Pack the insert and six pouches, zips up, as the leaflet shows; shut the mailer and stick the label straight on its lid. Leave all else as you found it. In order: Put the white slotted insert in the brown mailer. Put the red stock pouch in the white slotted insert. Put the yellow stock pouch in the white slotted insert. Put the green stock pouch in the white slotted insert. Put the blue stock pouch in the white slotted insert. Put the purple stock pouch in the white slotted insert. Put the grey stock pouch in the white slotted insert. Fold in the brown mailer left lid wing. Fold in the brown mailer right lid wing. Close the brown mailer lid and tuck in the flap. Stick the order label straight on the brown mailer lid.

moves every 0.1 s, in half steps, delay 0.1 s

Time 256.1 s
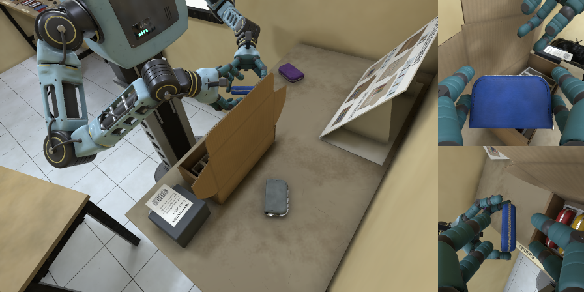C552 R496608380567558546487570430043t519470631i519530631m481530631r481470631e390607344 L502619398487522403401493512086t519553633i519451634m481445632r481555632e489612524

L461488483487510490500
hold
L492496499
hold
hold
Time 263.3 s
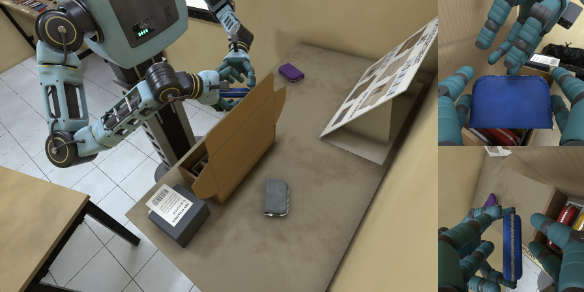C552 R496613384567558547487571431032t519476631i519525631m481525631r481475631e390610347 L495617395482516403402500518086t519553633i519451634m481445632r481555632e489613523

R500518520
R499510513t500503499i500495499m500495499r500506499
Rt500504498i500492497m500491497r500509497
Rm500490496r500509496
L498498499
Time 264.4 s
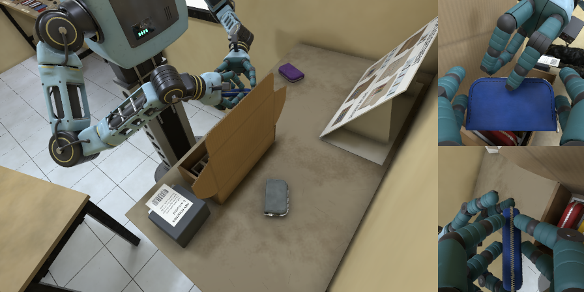C552 R496616387567558547487571431008t519487629i519511628m481519630r481483630e390611348 L495617395482516403402500518111t519564631i519437632m481436632r481565631e489613523

Lr500502500
Li500498500
Li500499500m500501500r500499500
L498498504m500501500
L500498511
R498500499500502500500 L503496529
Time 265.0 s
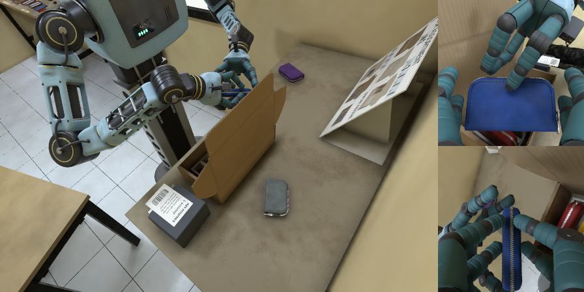C552 R496616387567558547487571431008t519487629i519511628m481518630r481483630e390611348 L495617395482516403402500518112t519566631i519434631m481434631r481566631e489613523

R495502496497504501500 L508494547501500498500
R492506488489508504500 L520502565504504495500
R487512479482512507500 L534514573508508492500
R483518469473518512500 L553534573516516487500
R480524461467524516500 L569552567521520483500
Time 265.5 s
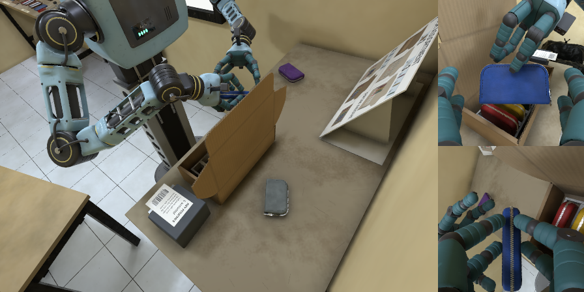C552 R495618384567563539481566427008t519487629i519511628m481518630r481483630e388610347 L499618406480519404402502521112t519566631i519434631m481434631r481566631e491602533

R479526454464528517500 L582562563527526479500
R478526451464528517500 L585566561529528478500
R475526452462528518500 L584564562532528477500
R475526452462528518500 L582560563533528475500
R475528452462528518500 L579554564533530473500
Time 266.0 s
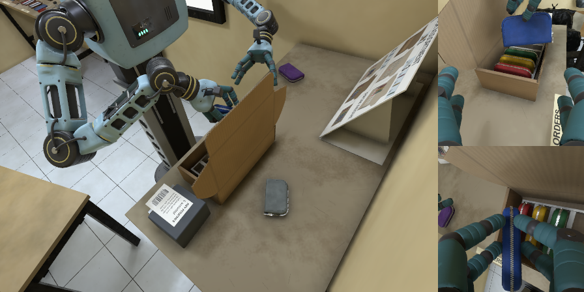C552 R491624374563577509459542419008t519487629i519511628m481518630r481483630e389609346 L516632419467541415409511540112t519566631i519434631m481434631r481566631e500597533

R477528453462528518500 L576548566533530473500
R477528453462528518500 L572542566533528473500
R479528454462528518500e529502499 L567536566535528474500
R479526458466526518500e527500498 L562528568535528474500
R480522465470522515500 L557522570535528474500
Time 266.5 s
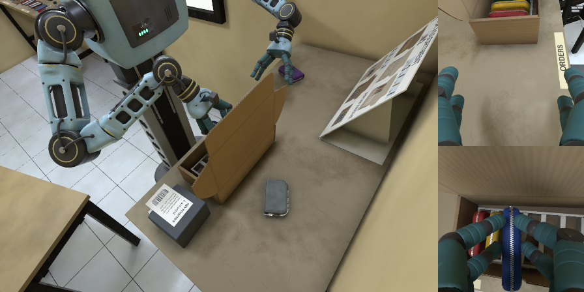C552 R486630363550583476440514421008t519487629i519511628m481518630r481483630e393609345 L531642433461565435422515561112t519566631i519434631m481434631r481566631e511590530

R486516477480516511500 L552516570533528473500
R491510485487508505500 L548512571533526473500
R494504493494504504500 L543508571535526474500
L539506571536526472500
L535506571536526472500
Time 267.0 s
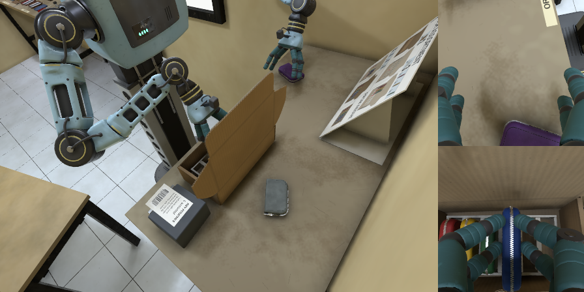C552 R484633359542582462432500426008t519487629i519511628m481518630r481483630e395609346 L543646448465585460439512578112t519566631i519434631m481434631r481566631e518581530

L531506570535524474500
L525510563532520477500
L519512552528516480500
L511510535522512485500
L504506521
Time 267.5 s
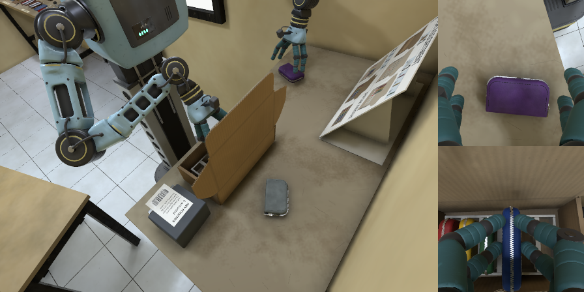C552 R484633359542582461432500426008t519487629i519511628m481518630r481483630e396609346 L549648461477596485453503588112t519566631i519434631m481434631r481566631e520574530

hold
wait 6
L496498500
hold
hold
hold
